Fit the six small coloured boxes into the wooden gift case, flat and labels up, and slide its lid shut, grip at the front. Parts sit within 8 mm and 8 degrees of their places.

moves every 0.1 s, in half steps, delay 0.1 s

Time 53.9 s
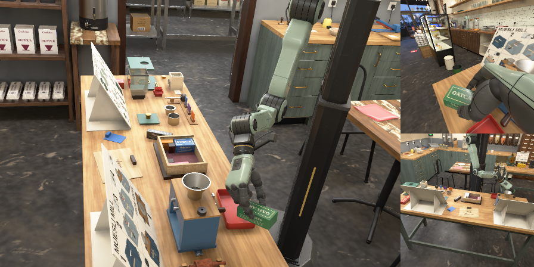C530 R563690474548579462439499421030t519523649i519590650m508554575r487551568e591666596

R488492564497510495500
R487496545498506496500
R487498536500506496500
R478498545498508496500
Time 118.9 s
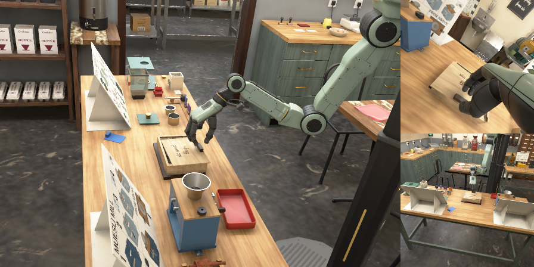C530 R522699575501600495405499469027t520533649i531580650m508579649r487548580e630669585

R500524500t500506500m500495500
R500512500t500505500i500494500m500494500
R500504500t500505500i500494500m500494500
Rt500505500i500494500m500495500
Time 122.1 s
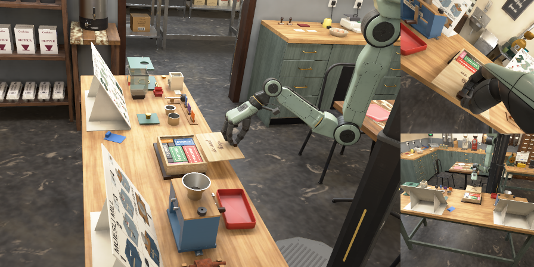C530 R557702587496600499403496474008t519543648i530570650m508570650r487552568e665675581

R492510497499502503500
R487506496
R489506496
R495508498
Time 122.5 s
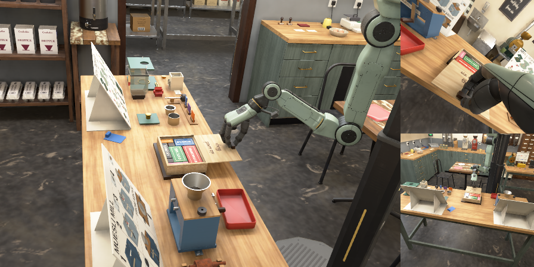C530 R555704586494600498403494476008t519543648i530570650m508570650r487552568e666675581

R497506499
R500502500
hold
hold
R493500499
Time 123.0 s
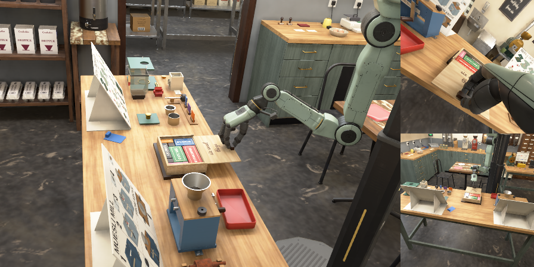C530 R554705586494600498403494476008t519543648i530570650m508570650r487552568e666675581

R487500496
R481500494
R477500494499500503500
R472500494
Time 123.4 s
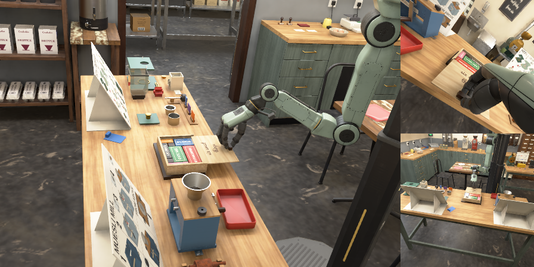C530 R552705585494600498403494476008t519543648i530570650m508570650r487552568e664675582

R469500491499500503500
R464500491
R461502488
R455498487
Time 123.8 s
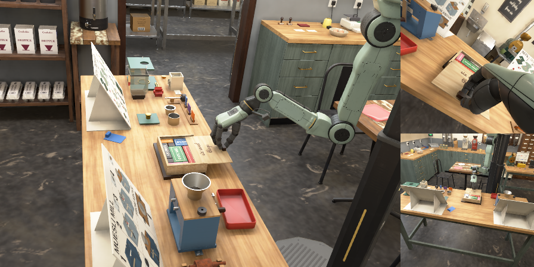C530 R545706584493600498403492476008t519543648i530570650m508570650r487552568e658675583

R451498487
R448500486499500503500
R448500486
R448498486
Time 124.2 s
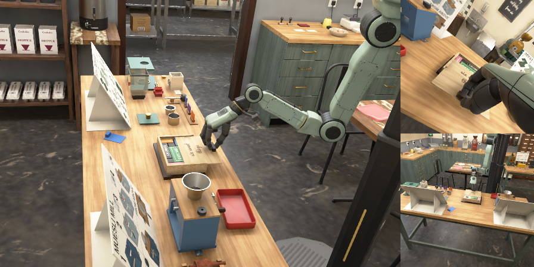C530 R534706580492600497403492476008t519543648i530570650m508570650r487552568e649674583

R451498487
R461500488
R471498492
R479498495
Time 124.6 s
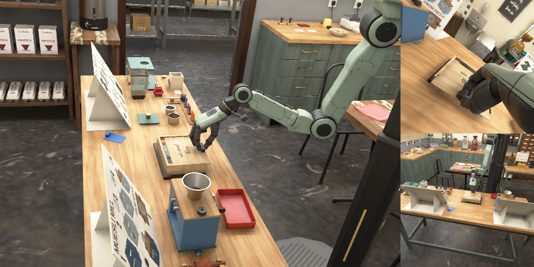C530 R523706578492600497403492476008t519543648i530570650m508570650r487552568e639672584

R484500495t503521492i498488495m499490495
Rt501507498i500496499m500496499
R497498499t500499500i500501500m500501500
hold
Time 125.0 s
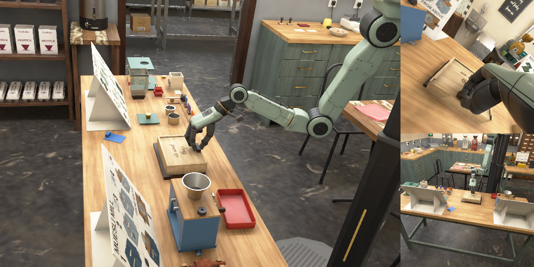C530 R520706576492600497403492475009t519542648i530570650m508570650r487552568e636671584

Ri500501500m500501500
Rt500500499i500501500m500501500
Rt500498500i500503500m500503500
Rt501494500i500507500m500507500r500498503
Rt501491500i500508499m500507499r500499506
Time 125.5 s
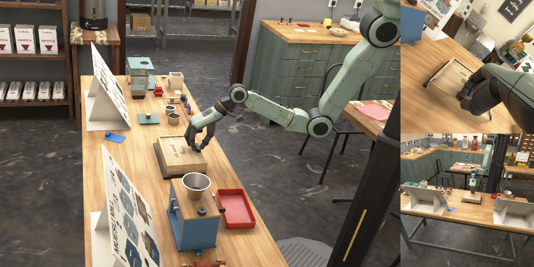C530 R520706576492600497403491476014t519540648i530572651m508573650r487552568e636671584

Rt500494500r500499506
Rt500497500r500499507
Rr500499506
Rr500498505
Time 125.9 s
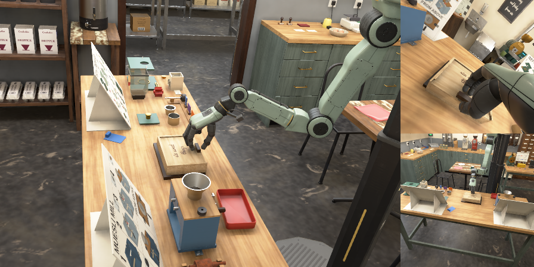C530 R520706576492600497403491476028t519532648i530580650m508580649r487550574e636671584

hold
hold
R500474500t500496500i500504500m500504500
R503448501497500499500t500498500i500502500m500503500
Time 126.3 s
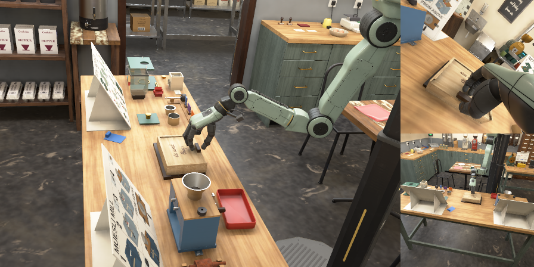C530 R520705576492600497403491476029t519532649i530580650m508580649r487548579e636671584

R510438502489498496500t500495500i500505500m500506500
R520442504479498493500t500493500i500507500m500507500
R527452504469496491500t500490500i500510500m500510500
R530464505464496491500t500488500i500511500m500511500
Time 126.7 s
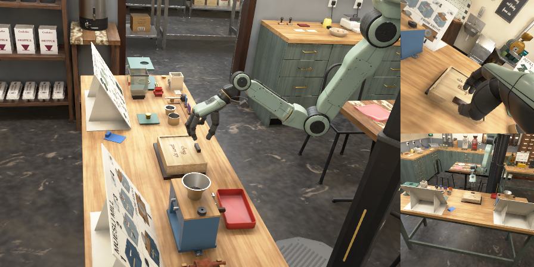C530 R523692576494599486403491476042t519526649i530587650m508587649r487548579e634670585

R532472506462496490500t500488500i500511500m500511500
R534474505462496490500t500488500i500511500m500511500
R531474504463496489500t500489500i500511500m500511500
R531474504462496488500t500489500i500511500m500511500
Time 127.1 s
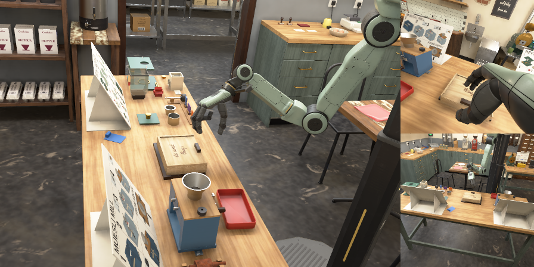C530 R530686576501591459404491475071t519511649i530601650m508601650r487548579e634670589

R531476504461496488500t500489500i500511500m500511500
R533478504462498490500t500488500i500510500m500511500
R530478503466498490500t500488500i500507501m500511500
R528480502469496491500t500489499i500508501m500511500
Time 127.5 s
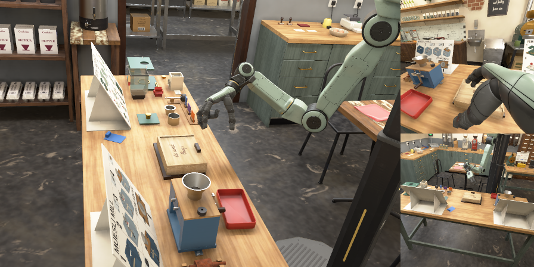C530 R538680576509576436403491476099t519497649i531615650m508615650r487548579e635670593

R521484503474496493500t501492499i500506500m500509500
R513490503484498495500i500506499
R505496502492500497500i500504499
hold
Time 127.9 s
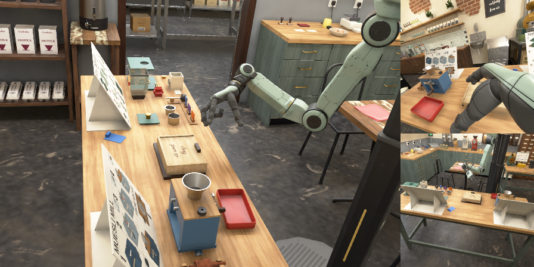C530 R542676576513565425403491476115t520487648i530620651m508625650r487548579e637670594

hold
hold
hold
hold
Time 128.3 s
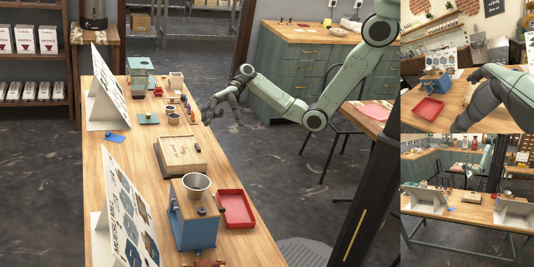C530 R542676576513564424403491476115t520487647i531624650m508626650r487548579e637670595

hold
hold
hold
hold
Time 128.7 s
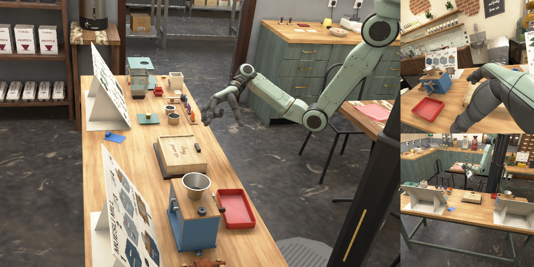C530 R542676576513564424403491476115t520487647i531624650m508626650r487548579e637670595

done
